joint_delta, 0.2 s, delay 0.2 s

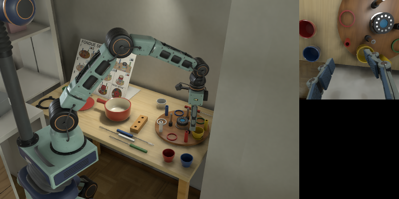R joints 28 35 -4 83 2 61 23, 513 -285 146, 1 0 -100, 82 57 0, 73. Torso joints 276. Base. Camera -423 -888 997, 61 57 -56, 69 -72 1

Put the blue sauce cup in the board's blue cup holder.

R571437493622502445389503 B500500500
